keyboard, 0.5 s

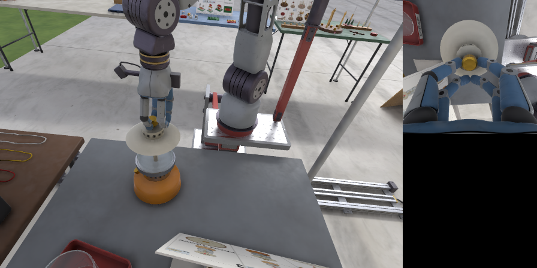R -80 348 440, 0 100 0, 12 0 99, 25, tips 19 -21 147, 18 21 147, -18 8 142, -18 -7 143. Base. Camera 623, 5 66 75, 100 -8 0

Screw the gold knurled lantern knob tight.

> a8 w15 k1 q58 z12 thumb 0 -9 0 index 0 6 0 middle 0 16 4 ring 0 -17 4
